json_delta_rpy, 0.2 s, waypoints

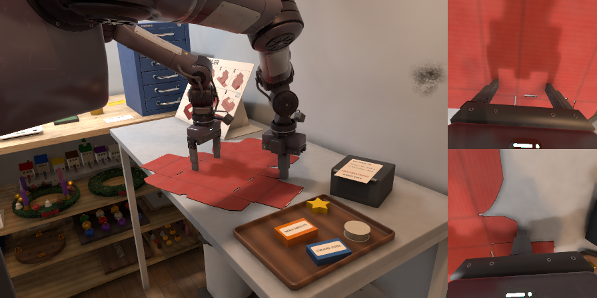R 601 -176 14, 0 -2 -100, 0 -100 2, 0. L 571 78 15, 0 1 -100, -100 0 0, 100. Base. Camera -201 -569 441, 75 56 -36, 58 -81 -5

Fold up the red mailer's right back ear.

{"right": {"position": {"x": 1.4, "y": 15.1, "z": 25.6}, "rotation": {"roll": 0.8, "pitch": 0.4, "yaw": 0.0}, "grip": 0.01}, "left": {"position": {"x": 0.1, "y": -0.9, "z": -13.8}, "rotation": {"roll": -0.4, "pitch": -0.1, "yaw": -0.1}}, "base": {"forward": -0.2, "left": 0.3, "turn_left": 0.0}}
